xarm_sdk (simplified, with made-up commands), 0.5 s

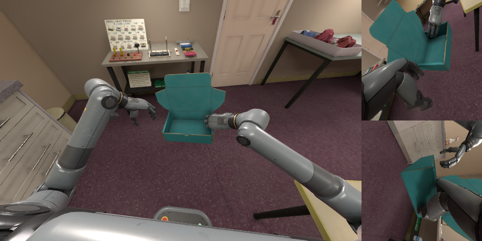R 535 -115 832, 64 2 -77, -2 100 1, 4, tips 15 39 122, 25 58 124, 6 60 124, -14 60 121. L 490 213 881, 1 0 -100, -63 77 -1, 64, tips 17 -7 123, 27 -87 125, 6 -87 125, -16 -87 121. Base. Head 6 49. Camera 129 7 1308, 66 6 -75, 10 -100 0
right.set_servo_cartesian([535.1, -115.3, 832.0, 179.5, 39.7, -179.2])
right.set_gripper_position(34)
right.move_thumb(15.3, 38.7, 122.3)
right.move_index(24.5, 58.4, 123.9)
right.move_middle(5.6, 59.5, 124.1)
right.move_ring(-13.8, 60.4, 120.9)
left.set_servo_cartesian([489.6, 213.1, 880.9, -179.7, 0.6, -140.7])
left.set_gripper_position(568)
left.move_thumb(17.0, -6.5, 123.2)
left.move_index(27.3, -87.3, 124.6)
left.move_middle(5.6, -87.1, 124.6)
left.move_ring(-16.2, -87.4, 121.4)
base.move(0.0, 0.0, 0.0)
head.move(5.6, 48.7)

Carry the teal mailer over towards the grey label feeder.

right.set_servo_cartesian([534.1, -115.0, 832.9, 179.2, 39.8, -179.2])
right.set_gripper_position(3)
right.move_thumb(18.6, 61.7, 112.3)
right.move_index(23.6, 44.8, 118.2)
right.move_middle(5.6, 53.3, 120.9)
right.move_ring(-13.8, 55.8, 119.2)
left.set_servo_cartesian([488.8, 213.3, 881.5, -179.6, 0.6, -140.7])
left.move_thumb(16.6, -7.1, 123.3)
left.move_index(27.1, -87.3, 124.6)
left.move_middle(5.6, -87.0, 124.6)
left.move_ring(-16.2, -87.6, 121.4)
base.move(27.8, -0.4, -1.7)
head.move(5.4, 48.7)
